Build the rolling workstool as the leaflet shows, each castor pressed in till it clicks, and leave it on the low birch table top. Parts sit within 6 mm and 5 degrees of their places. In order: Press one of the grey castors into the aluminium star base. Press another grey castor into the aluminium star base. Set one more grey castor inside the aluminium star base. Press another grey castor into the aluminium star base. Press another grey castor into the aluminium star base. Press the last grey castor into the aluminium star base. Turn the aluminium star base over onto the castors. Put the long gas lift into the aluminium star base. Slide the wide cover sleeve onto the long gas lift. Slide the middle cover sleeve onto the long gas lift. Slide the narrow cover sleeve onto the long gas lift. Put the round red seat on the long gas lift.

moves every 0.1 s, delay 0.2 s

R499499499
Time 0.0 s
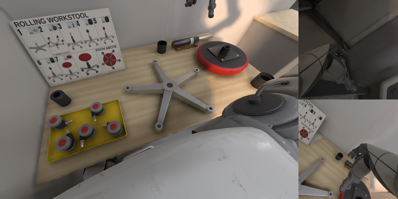C557 R547542379500600500459500591104t509490633i525612635m507613635r489613631e625530320 L432694278500600500541500409104t509510633i525388635m506387635r489387631e448636168 E475557

hold
Lr500511501
Lr499545493
Li501500500r499563468
Lr500554443
Lr501525449
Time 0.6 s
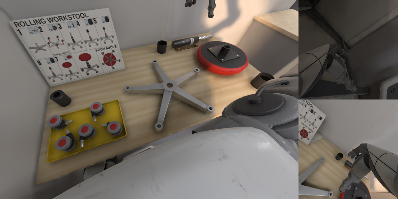C557 R547542379500600500459500591104t509490633i525612635m507613635r489613631e625530320 L432694278500600500541500409104t509510633i525388635m506387635r488418629e448636168 E475557

L500499499
hold
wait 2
Rr500489501
Rr499455493
Ri501500500r499437468
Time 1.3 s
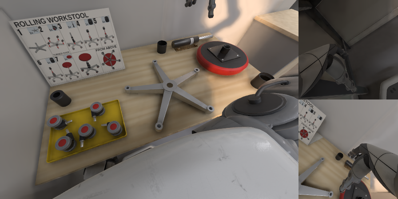C557 R547542379500600500459500591104t509490633i525612635m507613635r489613631e625530320 L432694278500600500541500409104t509510633i526388635m506387635r489457572e448636168 E475557

Rr500447443
Rr500475449
hold
Rr501500492
hold
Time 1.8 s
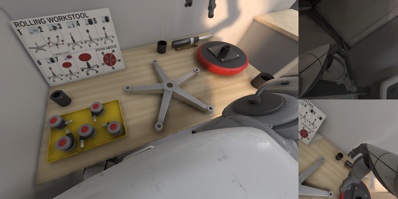C557 R547542379500600500459500591104t509490633i526612635m507613635r488543580e625530320 L432694278500600500541500409104t509510633i526388635m506387635r489457572e448636168 E475557

B499498500
B496491500
R501499498 B492482500
B489472500
B486464500
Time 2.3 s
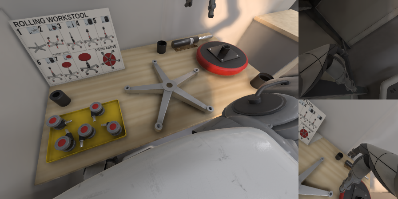C557 R547541379500600500459500591104t509490633i526612635m507613635r489543572e626530320 L433694278500600500541500409104t509510633i526388635m506387635r489457572e449636168 E475557

B482457500
B479451500
L500499499 B477446500
B476442499
B475439499
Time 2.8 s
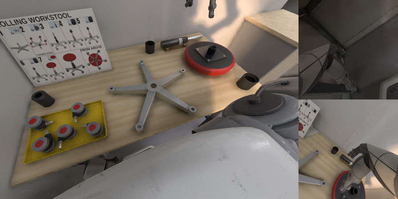C557 R547542378500600500459500591104t509490633i526612635m507613635r489543572e626530319 L433694278500600500541500409104t509510633i526388635m506387635r489457572e448636168 E475557

B474438500
B474437500
B475439500
B476442500
B477446500
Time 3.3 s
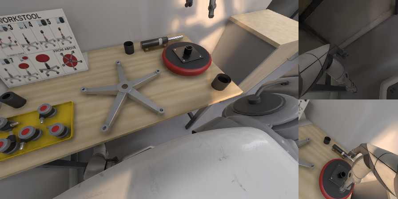C557 R547542379500600500459500591104t509490633i526612635m507613635r489543572e625530320 L432694278500600500541500409104t509510633i526388635m506387635r489457572e448636168 E475557

B480451500
B483458500
B485465499
B488473499
B492481500
